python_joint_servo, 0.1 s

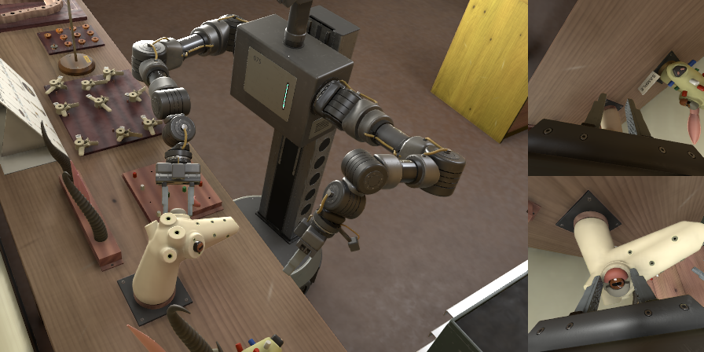R joints 95 -4 -88 73 -41 -16 107, 644 218 203, 49 67 -56, -81 59 0, 49. L joints 137 74 -122 105 -71 5 51, 532 512 204, 50 -9 -86, 82 35 45, 34. Torso joints 647. Base. Camera 1166 901 1162, -56 -46 -68, -72 68 13
right.servo_j([1.666, -0.077, -1.529, 1.266, -0.712, -0.284, 1.875])
right.gripper.move(0.049)
left.servo_j([2.390, 1.284, -2.121, 1.827, -1.240, 0.090, 0.882])
left.gripper.move(0.034)
torso.move(0.647)
base.move(0.000, 0.000, 0.000)

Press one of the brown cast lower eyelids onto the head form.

right.servo_j([1.672, -0.051, -1.518, 1.316, -0.730, -0.300, 1.895])
left.servo_j([2.390, 1.284, -2.121, 1.828, -1.240, 0.090, 0.883])
base.move(0.000, 0.000, -0.001)
